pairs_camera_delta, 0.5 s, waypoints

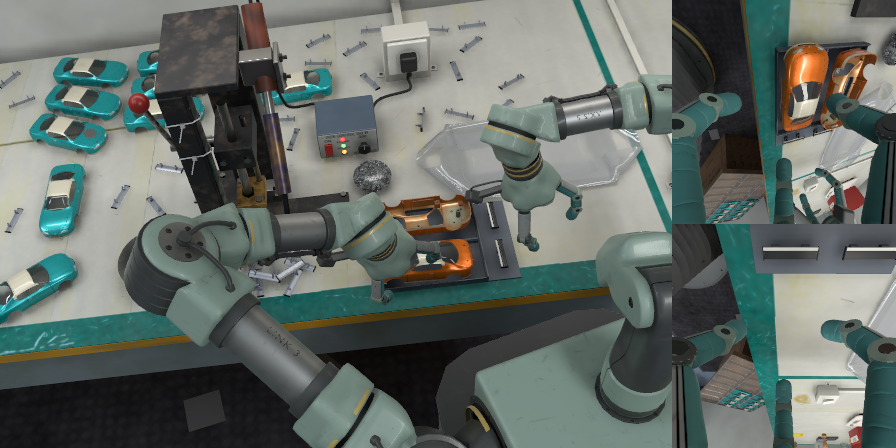R 346 -5 1329, 38 56 74, 41 -82 41, 78, tips 0 -47 146, 40 23 146, -41 23 146. L 102 65 1278, 28 26 92, -59 -71 38, 87, tips 0 52 147, 45 -26 146, -45 -26 146. Base. Camera 1192, -11 -61 -79

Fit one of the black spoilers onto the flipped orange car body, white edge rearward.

R: position x=-40 y=+29 z=+43 rotation rx=+0.7 ry=+6.9 rz=-5.6 grip=+1 thumb thumb_x=+0 thumb_y=+0 thumb_z=+0 index index_x=+1 index_y=+0 index_z=+0 middle middle_x=+0 middle_y=+0 middle_z=+0 | L: position x=-6 y=+2 z=-5 rotation rx=+1.2 ry=+0.6 rz=-0.5 grip=+1 thumb thumb_x=+0 thumb_y=+0 thumb_z=+0 index index_x=+0 index_y=+0 index_z=+0 middle middle_x=+0 middle_y=+0 middle_z=+0 | base forward=+0 left=+0 turn_left=+0.0
